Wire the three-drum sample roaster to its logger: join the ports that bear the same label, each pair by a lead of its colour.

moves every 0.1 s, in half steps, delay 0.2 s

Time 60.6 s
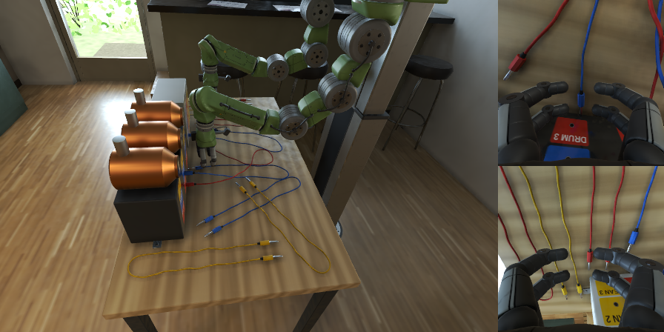C542 R465648532500600499507499400033t518476631i518525630m482524631r482475631e540604537 L470661433497600499530500405034t518525631i518475631m482475631r482525631e547616438

R500490558
R501494531
R502496514502500499500
hold
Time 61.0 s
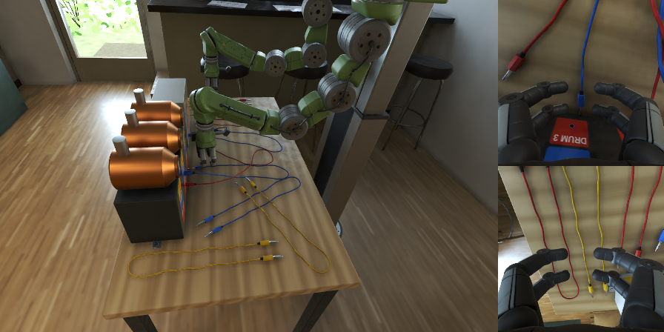C542 R465645551501600499505499400033t518476631i518525630m482524631r482475631e539602543 L470661433497600499530500405034t518525631i518475631m482475631r482525631e547616438

R503498500
hold
hold
L503506500t500496500i500505500m500505500r500495500
L502514499
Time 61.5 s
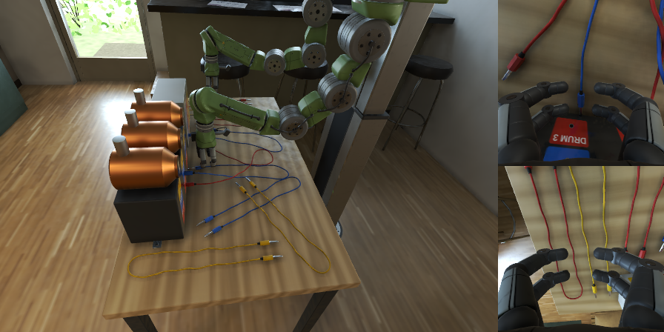C542 R465645552501600500505500400033t518476631i518525630m482524631r482475631e538601543 L470661433497600499530500405034t518525631i518475631m482475631r482525631e547616438

L502526499t500496500i500505500m500505500r500495500
L502532499498502501500t500497500i500505500m500505500r500495500
L502532499i500505500m500505500r500495500
L502528499t500497500i500505500m500505500r500495500
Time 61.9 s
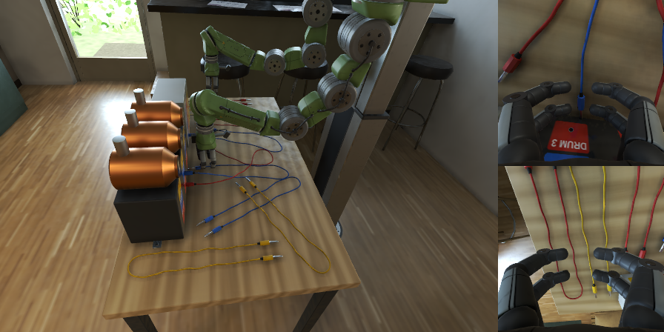C542 R465645552501600500505500400033t518476631i518525630m482524631r482475631e538601543 L470664433497600499530500405026t518521631i518479631m482480631r482520631e547617438

L502518499501500502500t500497500i500505500m500505500r500495500
L503510500t500496500i500505500m500505500r500495500
Lt500496500i500505500m500505500r500495500
Lt500496500i500505500m500500499r500500499
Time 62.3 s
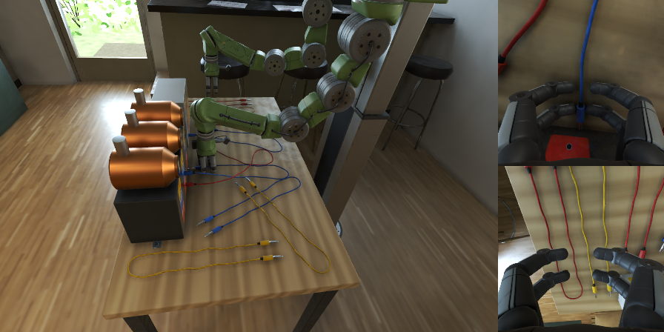C542 R465645552501600500505500400033t518476631i518525630m482524631r482475631e538601543 L469670433497600499529500404017t518518631i518485631m482485631r482515631e548618438

Lt500496500i500505500m500499499r500501499
Lt500496500i500505500
Lt500496500i500505500
Lt500496500i500505500
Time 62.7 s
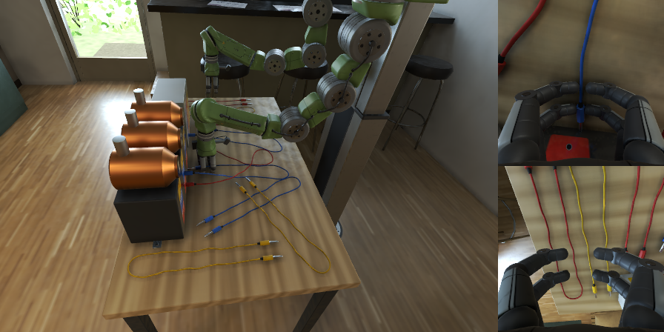C542 R465645552501600500505500400033t518476631i518525630m482524631r482475631e538601543 L469670433496600499529500404005t518512630i518491630m482486630r482514630e548618438

Li500505500
Lt500496500i500505500
Lt500498500i500501500
Lt500492495i500513492m500512494r500488494
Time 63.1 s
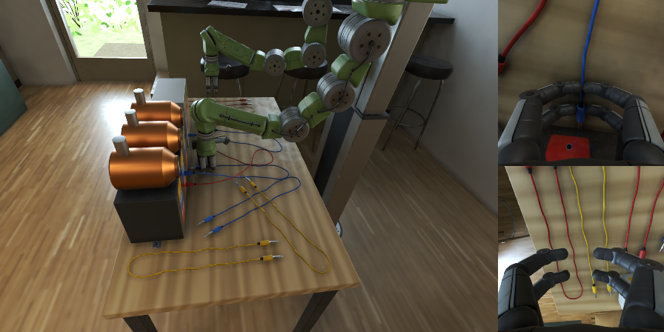C542 R465645552501600500505500400033t518476631i518525630m482524631r482475631e538601543 L469670433496600499529500404000t518510631i518494631m482486630r482514630e548618438

Lt500484488i500524480m500524484r500476484
Lt500479482i500531470m500530475r500470475
Li500530472m500529477r500471477
Lt500480484
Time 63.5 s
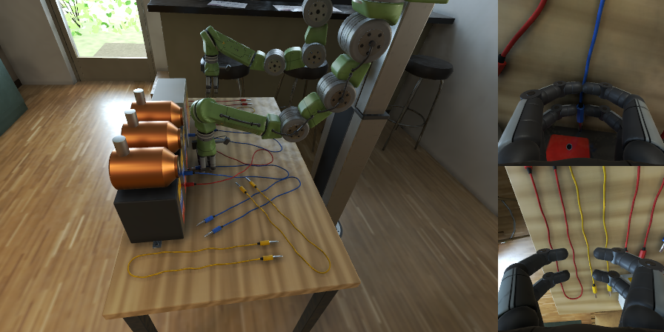C542 R465645552501600500505500400033t518476631i518525630m482524631r482475631e538601543 L469670433496600499529500404000t518508630i518495630m482488629r482512629e548618438

Li500529474
hold
hold
L517498504
